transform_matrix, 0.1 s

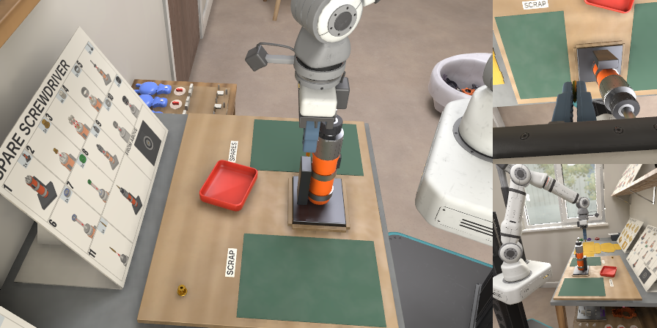R 354 356 235, -1 -1 -100, 38 -93 1, 5. Camera 201 911 734, 31 -65 -70, -90 -43 1
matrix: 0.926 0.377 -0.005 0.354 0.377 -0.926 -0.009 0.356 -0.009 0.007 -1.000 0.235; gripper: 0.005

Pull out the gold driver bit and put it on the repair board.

matrix: 0.926 0.377 -0.004 0.356 0.377 -0.926 -0.002 0.385 -0.004 0.001 -1.000 0.193; gripper: 0.000
